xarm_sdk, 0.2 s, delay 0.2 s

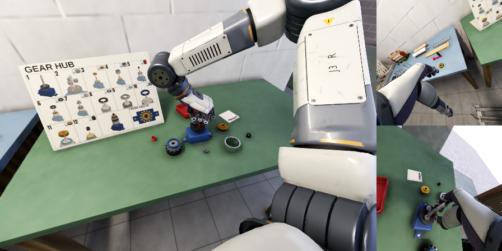R 439 -328 950, 5 -4 -100, -56 -83 0, 13, tips 15 33 124, 24 62 125, 7 61 125, -10 40 66, -21 39 60. L 376 499 1090, 0 0 -100, -100 0 0, 96, tips 15 12 123, 21 -106 124, 4 -106 125, -13 -107 122, -28 -104 102. Base. Head -36 41. Camera 119 -49 1292, 62 -44 -65, -58 -81 0
right.set_servo_cartesian([439.5, -327.9, 949.7, 179.8, -3.9, -34.2])
right.set_gripper_position(119)
right.move_thumb(14.8, 33.2, 124.4)
right.move_index(24.0, 61.9, 125.5)
right.move_middle(6.7, 61.4, 125.3)
right.move_ring(-9.7, 40.4, 66.2)
right.move_little(-21.1, 39.4, 60.0)
left.set_servo_cartesian([375.5, 499.5, 1089.5, -180.0, 0.0, -90.0])
left.set_gripper_position(850)
left.move_thumb(15.0, 12.0, 123.1)
left.move_index(21.1, -105.7, 124.2)
left.move_middle(4.0, -106.2, 125.3)
left.move_ring(-12.6, -106.9, 121.5)
left.move_little(-28.2, -104.4, 102.2)
base.move(0.0, 0.0, 0.0)
head.move(-35.5, 40.7)

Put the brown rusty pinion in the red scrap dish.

right.set_servo_cartesian([439.5, -327.9, 949.6, 179.8, -3.9, -34.2])
right.set_gripper_position(209)
right.move_thumb(14.7, 27.7, 124.3)
right.move_index(24.0, 66.3, 125.5)
right.move_middle(6.7, 66.5, 125.3)
right.move_ring(-9.7, 40.6, 66.6)
right.move_little(-20.9, 39.4, 60.1)
left.set_servo_cartesian([375.6, 499.4, 1089.6, -180.0, 0.0, -90.1])
